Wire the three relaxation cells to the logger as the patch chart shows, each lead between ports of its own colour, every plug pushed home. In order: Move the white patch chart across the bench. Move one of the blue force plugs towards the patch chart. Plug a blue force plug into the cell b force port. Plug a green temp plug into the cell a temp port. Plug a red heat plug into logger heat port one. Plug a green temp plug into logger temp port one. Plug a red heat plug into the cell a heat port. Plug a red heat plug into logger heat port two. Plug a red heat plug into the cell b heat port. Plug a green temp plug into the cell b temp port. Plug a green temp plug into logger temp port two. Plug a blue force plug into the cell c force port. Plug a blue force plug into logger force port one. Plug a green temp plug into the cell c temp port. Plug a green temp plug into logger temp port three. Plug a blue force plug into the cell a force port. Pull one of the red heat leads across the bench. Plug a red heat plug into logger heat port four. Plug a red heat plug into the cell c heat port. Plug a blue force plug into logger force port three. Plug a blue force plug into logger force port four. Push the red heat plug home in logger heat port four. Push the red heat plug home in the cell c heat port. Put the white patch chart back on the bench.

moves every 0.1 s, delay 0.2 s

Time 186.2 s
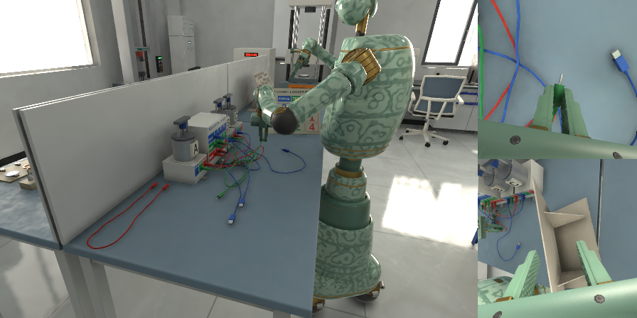C523 R584541680450575458501550587050e667538677 L531602552503598518599500485012e541554470

L496499532505475500500e501509524
L496499531505475501500e502509526
L495499531505474502500e502507527
L495498531504474502500e502505529
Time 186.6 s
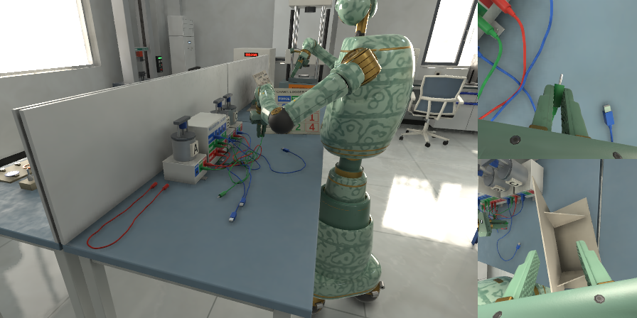C523 R584541680450575458501550587050e667538677 L529601567495597524597499524012e540557480

L495498531504475502500
L495499531504475503500
L495499531504474503500
L495498531503474504500
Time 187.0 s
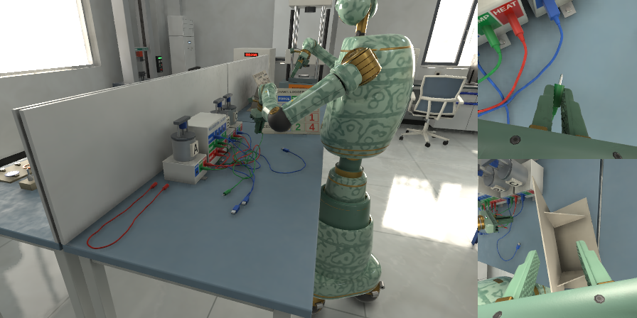C523 R584541680450575458501550587050e667538677 L527601580482595525581499559012e541559493

L494499530503475504500
L494500528503476504500
L493502526502478504500
L490507521501483503500
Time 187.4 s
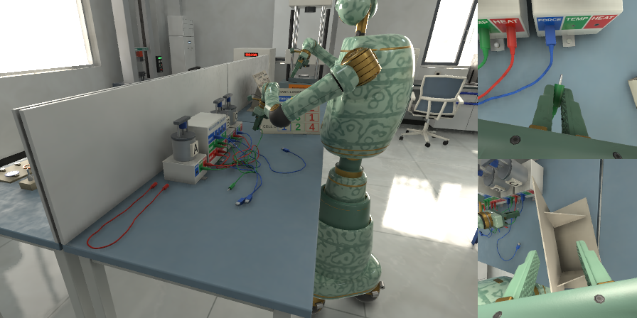C523 R584541680450575458501550587050e667538677 L524601594469593520553500585012e543559509

L487512517501488502500
L484515511501493502500
L484515507
L486511504
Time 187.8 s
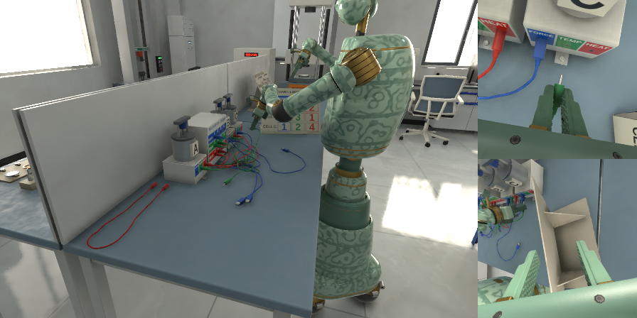C523 R584541680450575458501550587050e667538677 L519604602461591513532500595012e548558522

L489507503
L493503502
hold
L499499500
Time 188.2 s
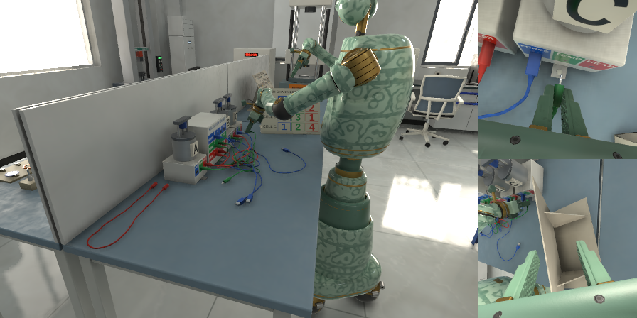C523 R584541680450575458501550587050e667538677 L514609604460591513531500595012e549557526

hold
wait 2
L499500500
L497500501
L496499502499499501500
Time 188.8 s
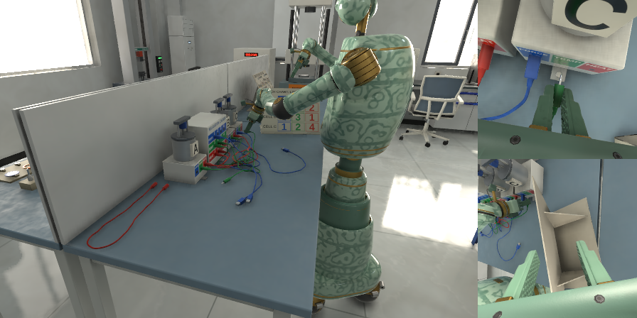C523 R584541680450575457501550587050e667538677 L513609605460591513531500595012e549556526

L495499502
L495499501
L495499501500500501500
L496500501
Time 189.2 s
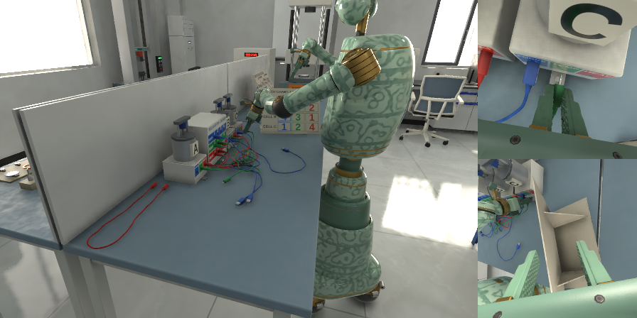C523 R584541680450575457501550587050e667538677 L511609605459591512530501595012e549555528

L497500501
L497499501
hold
hold
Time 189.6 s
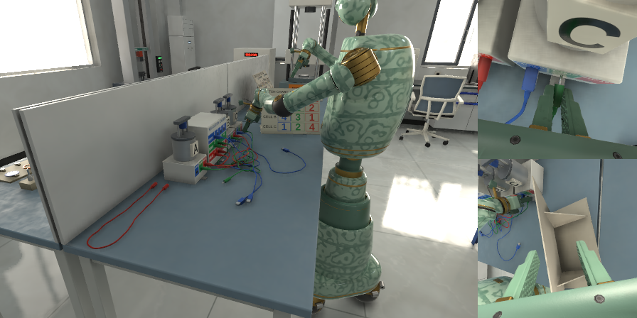C523 R584541680450575457501550587050e667538677 L509609606459590512530502595012e549554529

L499500500
hold
hold
L498500501
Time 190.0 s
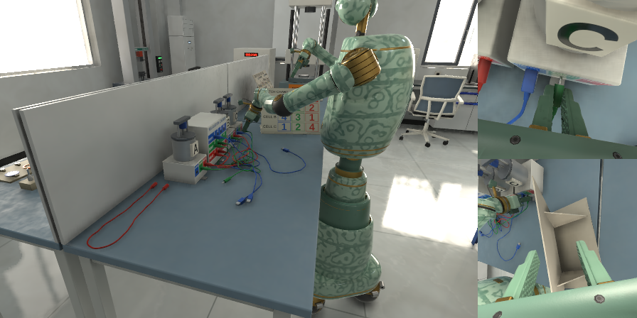C523 R584541680450575457501550587050e667538677 L509609606459590512530502595012e549554529

L497500501
L495500502
L492500502
L492500503
L491500503
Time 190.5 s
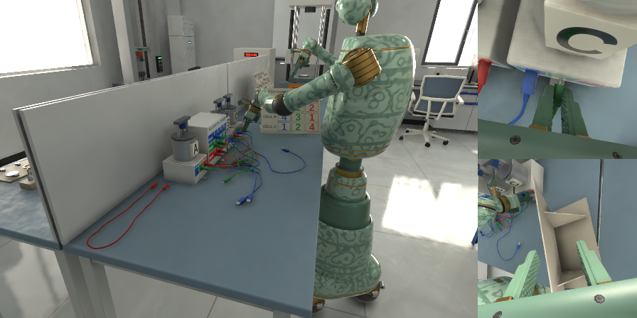C523 R584541680450575458501550587050e667538677 L508609606459590512530502595012e549553530

L490500503501500501500
L492500503
hold
hold
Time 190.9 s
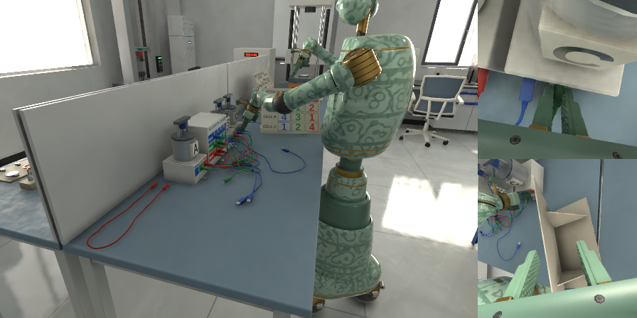C523 R584541680450575458501550587050e667538677 L506608607460591511530502595012e549552532

hold
L497500501
L501500499
hold
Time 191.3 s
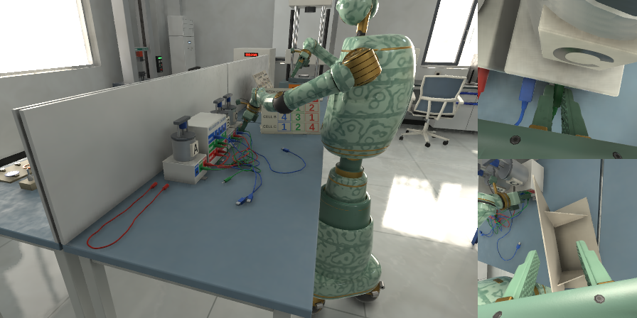C523 R585541680450575458501550587050e667538677 L506608607460591511530502595012e549552532

hold
L501500500
hold
L501500500500500500518
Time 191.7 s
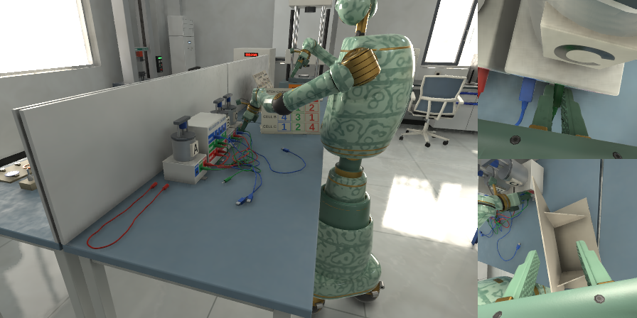C523 R584541680450575457501550587050e667538677 L506609607459590512530501595012e549553530

hold
hold
hold
L501499499
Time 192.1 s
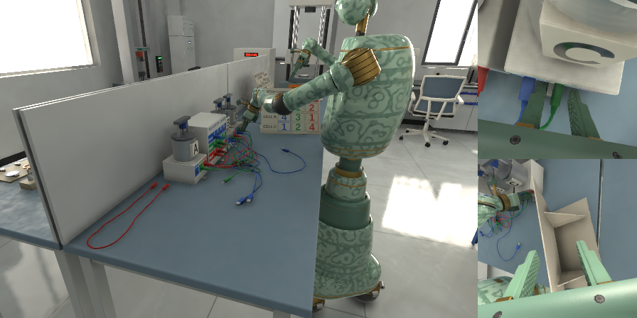C523 R584541680450575457501550587050e667538677 L507609607459590512530501595030e549553531

L502496499
L504492498
L507486495
L511482491500498500500
L513482483500496500500e493505484
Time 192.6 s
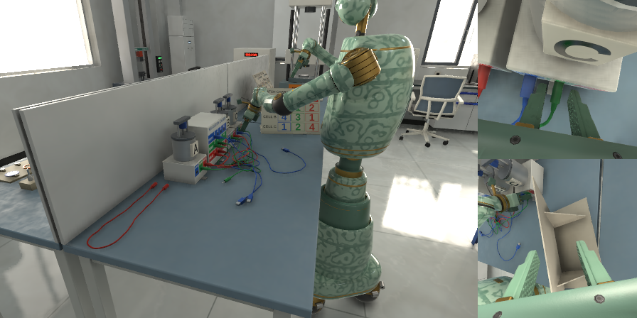C523 R584541680450575457501550587050e667538677 L508607606458590512530501595030e549553530

L513485473500493500500e493508477
L512491460499490500500e495514470
L511496451499487499500
L509499445499485499500
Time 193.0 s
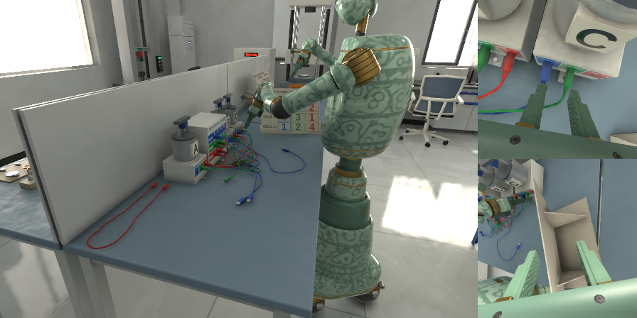C523 R584541680450575457501550587050e667538677 L513600599458590510525501597030e546556522

L507500443499484500500
L504499443499484500500
L500496444499484499500
L495493444499484499500
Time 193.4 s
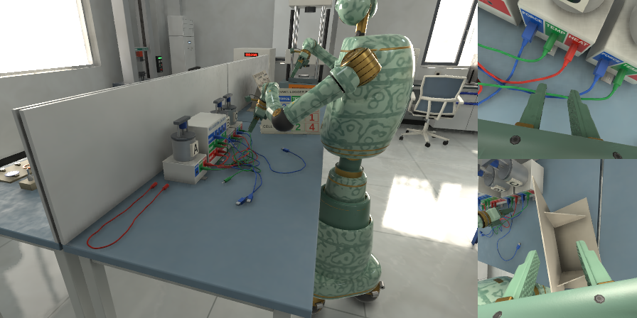C523 R584541680450575457501550587050e667538677 L517599577457590502505500600030e546564506

L492492444499484500500e495495460
L490491445499484500500e486480455
L490490444499484500500e480466451
L491490444500484499500e483461450
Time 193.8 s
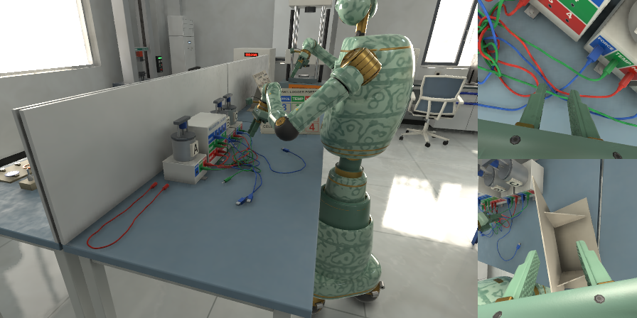C523 R584541680450575457501550587050e667538677 L516596553458590492482500598030e546566488

L491491444500484499500e493467453
L490491444500484499500e502477457
L489493445500484499500e508483460
L486499448499484499500e512488465
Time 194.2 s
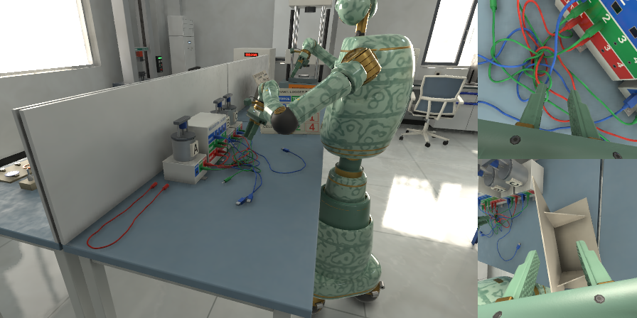C523 R584541680450575457501550587050e667538677 L512592529461590483460500591030e541552467

L482504450499484499500
L478511452500484500500
L476517455500485500500
L475520459500486500500e512507489
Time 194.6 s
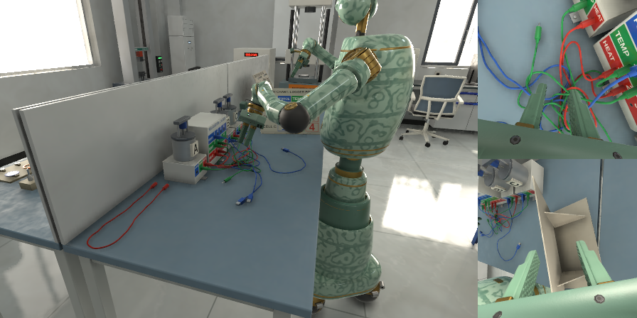C523 R584541680450575457501550587050e667538677 L506591507467591474439500579030e546547452

L476521463500487500500
L482521472500490501500
L488519481500493501500
L494514490500496501500
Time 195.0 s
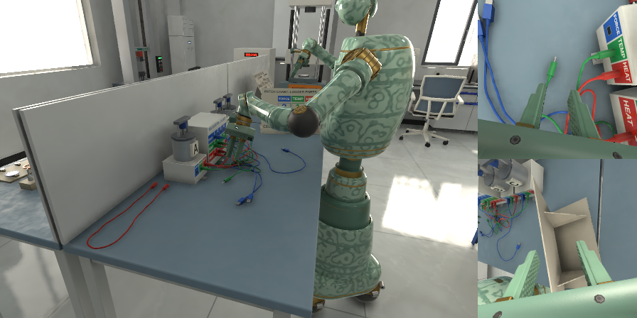C523 R584541680450575457501550587050e667538677 L495600488474591468424501564030e551548446

L498509497
L500505500
hold
hold
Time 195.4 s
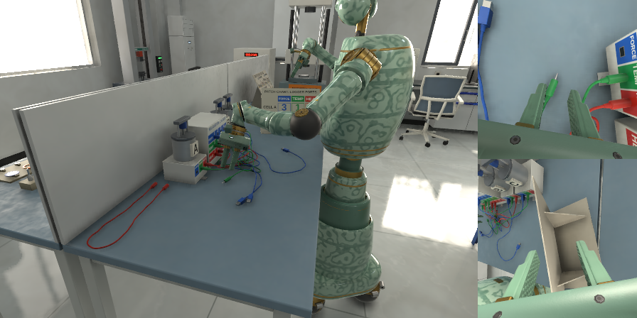C523 R584541680450575457501550587050e667538677 L492606483475591466419500559030e552550446

hold
hold
L500501499501502499495
L500503497502504498500
L500506496504507497500
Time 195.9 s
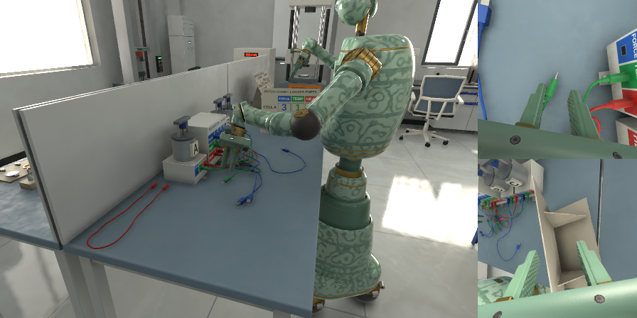C523 R584541680450575457501550587050e667538677 L492607483475591466420500559030e552550446

L500509495506510496500
L501512495506511495500
L501512495505510495500
L501513497503506496500
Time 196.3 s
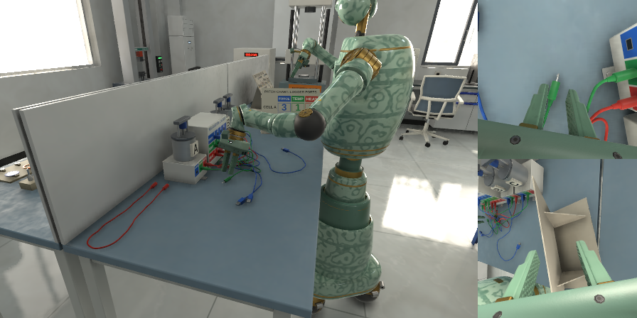C523 R584541680450575457501550587050e667538677 L492610481477594475427500569025e554550444

L500513498502503498500
L500511499
L500509500
L500506500
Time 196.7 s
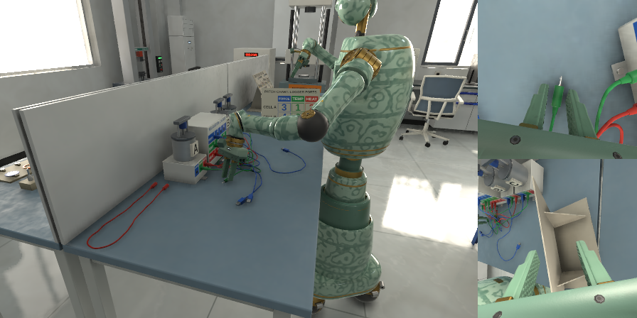C523 R584541680450575457501550587050e667538677 L492616480480596481433501574025e556550442

L500503500
hold
hold
L501500501
L502500502
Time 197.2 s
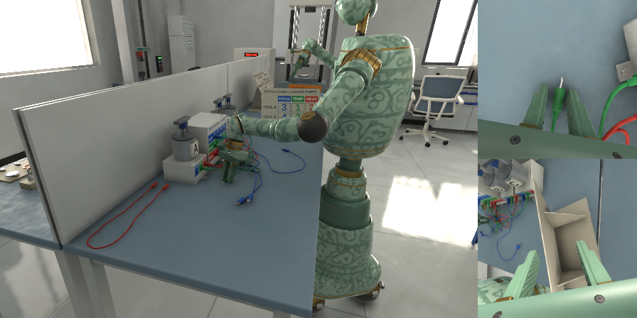C523 R584541680450575457501550587050e667538677 L492618480479596481433501574025e556551443

L503500502
L503500502
hold
hold
